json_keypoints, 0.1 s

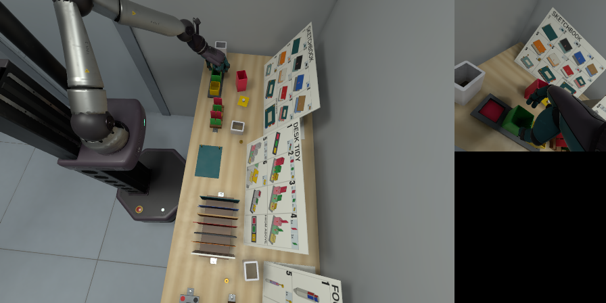R 437 410 93, 1 1 -100, 100 -8 1, 49, tips 15 15 125, 24 79 126, 6 79 125, -10 41 66, -21 39 59. Base. Camera 481 -316 881, 1 36 -93, 100 1 1
{"arm": {"points": [436.0, 407.9, 213.1, 403.0, 412.4, 92.7, 471.9, 406.8, 93.5], "thumb": [15.3, 14.5, 124.6], "index": [23.6, 78.5, 125.7], "middle": [6.4, 78.8, 125.3], "ring": [-10.0, 40.5, 65.8], "little": [-21.2, 39.4, 59.2]}, "base": [0.0, 0.0, 0.000]}

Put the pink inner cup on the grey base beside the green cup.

{"arm": {"points": [486.8, 394.8, 240.8, 452.5, 394.4, 120.5, 523.5, 397.5, 121.2], "thumb": [15.3, 12.6, 124.6], "index": [23.6, 81.0, 125.7], "middle": [6.5, 81.2, 125.3], "ring": [-10.0, 40.7, 64.9], "little": [-21.0, 39.2, 59.2]}, "base": [-0.1, 0.1, 0.000]}
